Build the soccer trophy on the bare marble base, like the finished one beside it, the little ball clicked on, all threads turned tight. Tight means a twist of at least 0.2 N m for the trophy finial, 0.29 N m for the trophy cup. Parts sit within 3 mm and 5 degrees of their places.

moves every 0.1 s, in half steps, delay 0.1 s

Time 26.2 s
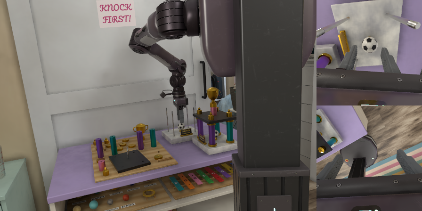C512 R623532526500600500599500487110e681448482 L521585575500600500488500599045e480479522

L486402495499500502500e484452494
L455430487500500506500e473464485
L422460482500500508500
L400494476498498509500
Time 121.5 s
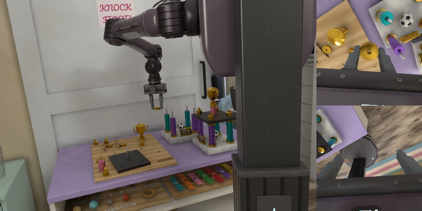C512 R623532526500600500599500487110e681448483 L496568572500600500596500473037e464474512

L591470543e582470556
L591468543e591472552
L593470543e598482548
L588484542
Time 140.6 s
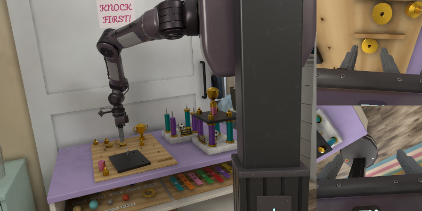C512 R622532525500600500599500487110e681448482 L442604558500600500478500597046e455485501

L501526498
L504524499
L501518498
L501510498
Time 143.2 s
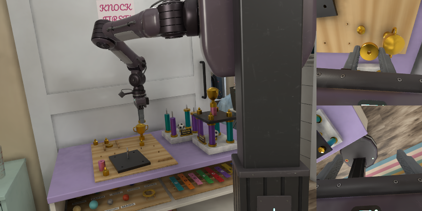C512 R623532526500600500599500487110e681448483 L475580559499600500478500597037e452474498

L591452500
L591452500
L591452500
L589460498
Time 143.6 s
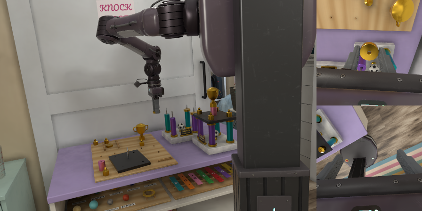C512 R623532526500600500599500487110e681448483 L495569559499600500477499597037e457471505

L581472499
L551502498
L520530499
L504526499
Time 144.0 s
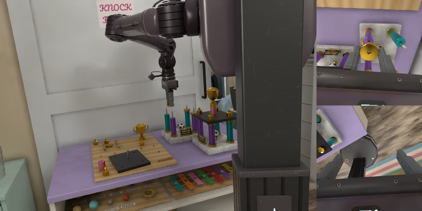C512 R623532526500600500599500487110e681448483 L510567560499600500477500597037e462472510

hold
hold
hold
L501504498
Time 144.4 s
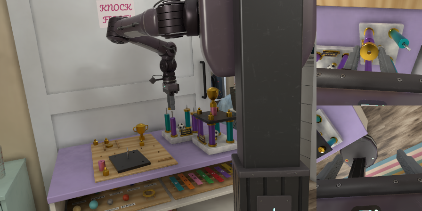C512 R623532526500600500599500488110e681448482 L510569560499600500477500597037e462472510

L501508498499500498500
L499510498
L499508498
L499508498
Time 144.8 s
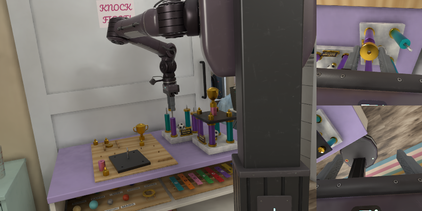C512 R623532526500600500599500487110e681448482 L510571560500600500477500597037e462473510

L501508498
hold
hold
hold
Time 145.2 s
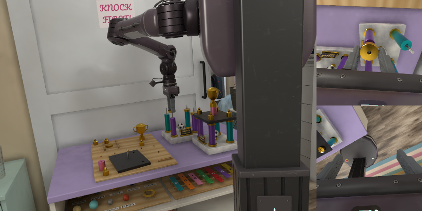C512 R623532526500600500599500487110e681448483 L510572560500600500477500597037e463474511

hold
hold
hold
L499518498e509502510
L499536498
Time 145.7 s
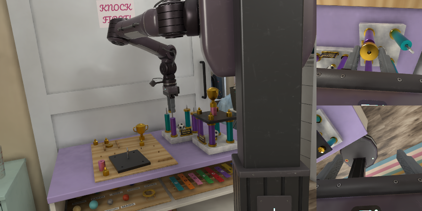C512 R623532525500600500599500487110e681448483 L510574560500600500477500597037e463474511

L499534498
L499524498
hold
L499502498
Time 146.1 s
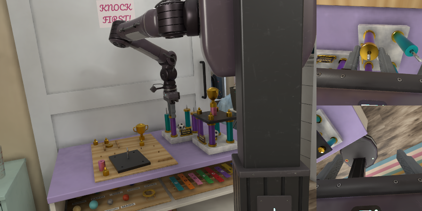C512 R623532526500600500599500487110e681448482 L510580560500600500477500597037e464476512

hold
hold
L499498498500500500510
hold
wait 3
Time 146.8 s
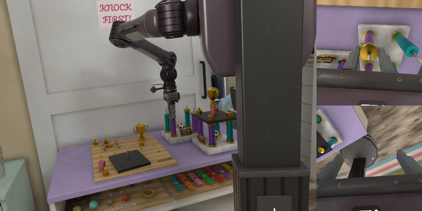C512 R623532526500600500599500487110e681448482 L510580560500600500477500597047e464476512

L501498498
L501494498
L495472497
L481454497
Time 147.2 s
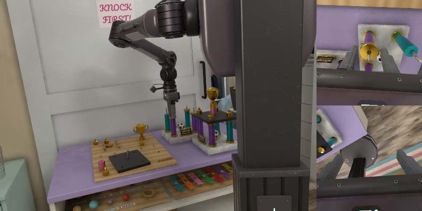C512 R623532526500600500599500487110e681448483 L509578560500600500477500597047e463475511

L449472495
L420500495500498500500
L406518497
L404526497500498500500e476500473
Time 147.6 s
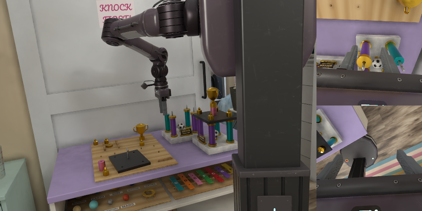C512 R623532525500600500599500487110e681448482 L494576560501600500476500597047e456475504

L404526497501496502500
L408524496
L408526496500496500500
L406526497
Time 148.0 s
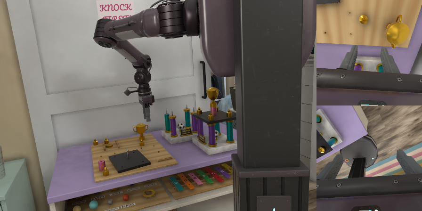C512 R623532526500600500599500487110e681448483 L472582559500600500473501596047e451476498

L408524496502498499500
L407524494502496501500
L406524497501496502500
L408526496
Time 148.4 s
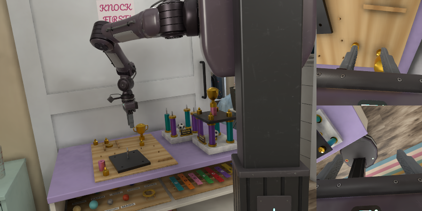C512 R622532525500600500599500487110e681448483 L451588559500600500471500596047e450478496

L410526498500498500500e515514519
L410526498
L416528498502498501500
L431536496
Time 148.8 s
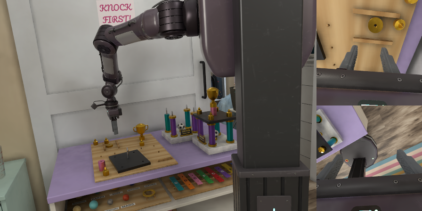C512 R623532526500600500599500487110e681448482 L430595559501600500470500595047e453483500

L458542497501498502500
L485540498
L501522498
L503504497
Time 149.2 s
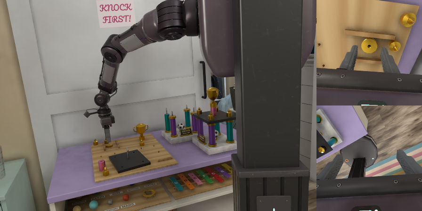C512 R623532526500600500599500487110e681448482 L425604559500600500469500595047e458491503

hold
hold
hold
hold
L504508499
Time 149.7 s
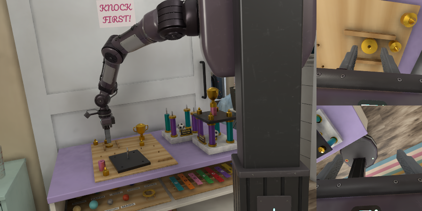C512 R622532526500600500599500487110e681448482 L425604559500600500469500595047e458491503

L504520499
L503524497
L503522497
L503518497
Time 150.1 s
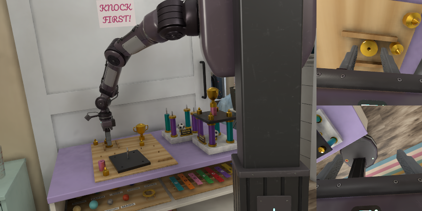C512 R623532526500600500599500487110e681448482 L425608559500600500469500595047e462496505

L501510496
L503502495
hold
hold
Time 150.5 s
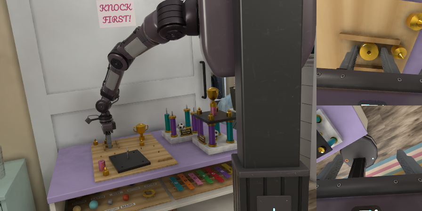C512 R623532526500600500599500487110e681448482 L425611559500600500469500595047e463498506

L501496498500500500482
hold
hold
hold
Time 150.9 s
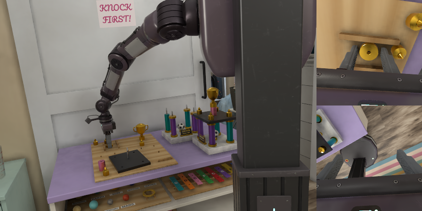C512 R623532526500600500599500487110e681448482 L425611559500600500469500595046e463498506

hold
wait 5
L503496495
hold
L503496495
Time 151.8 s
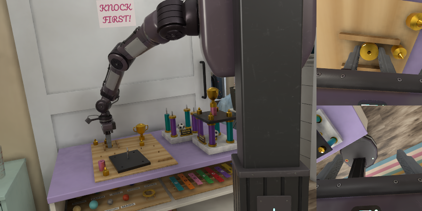C512 R623532526500600500599500487110e681448482 L425611559500600500469500595036e463498506

hold
hold
L503466497
L510436499
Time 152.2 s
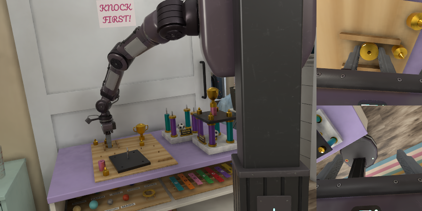C512 R623532526500600500599500487110e681448482 L425610559500600500469500595036e461495505

L532422504
L557422509
L575432517
L587446524499502498500
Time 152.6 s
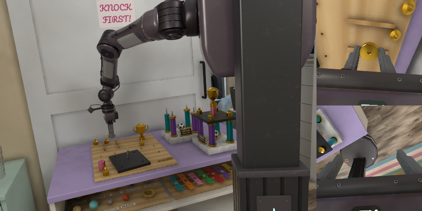C512 R622532525500600500599500487110e681448482 L433594561500600501469499595036e453482500

L592456524
L592458524
L593458522500502500500
L593456522
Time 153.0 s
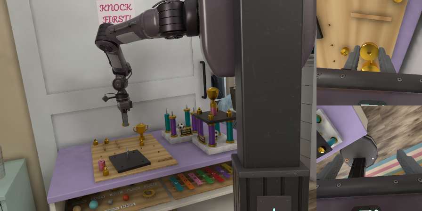C512 R623532526500600500599500487110e681448482 L453584567500600500470500595036e454478501

L591456523
L592458524500502500500
L594458524
L594456524
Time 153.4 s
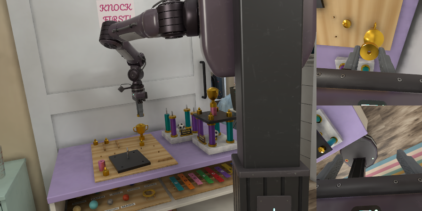C512 R623532526500600500599500487110e681448482 L474575573500600500471500596036e459476507

L591458523e544482540
L591458523500502500500
L589464523e555480543
L582478519e554482539
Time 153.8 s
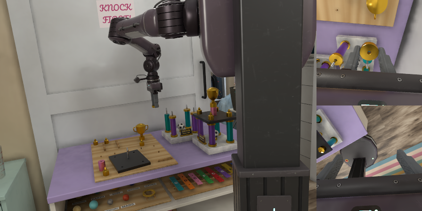C512 R623532526500600500599500487110e681447483 L494566579500600500472500596036e468471515

L551506511
L519530503
L504526499
hold
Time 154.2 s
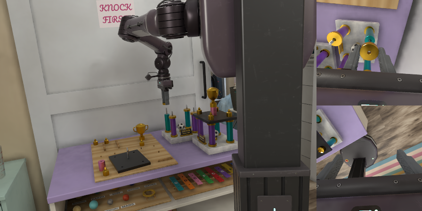C512 R623532526500600500599500487110e681448482 L504569581500600500472500596036e473472519

hold
hold
L499504498500502500500
L499510498
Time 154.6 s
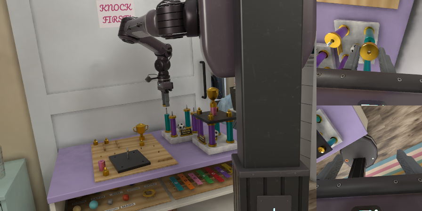C512 R623532525500600500599500487110e681448482 L504569581500600500472500596036e473473519

L499510496
L499508498
L499508498
L501506496
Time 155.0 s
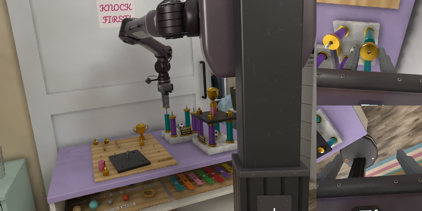C512 R623532526500600500599500487110e681448482 L503572581500600500473500596036e474474519

L501504496
hold
hold
hold
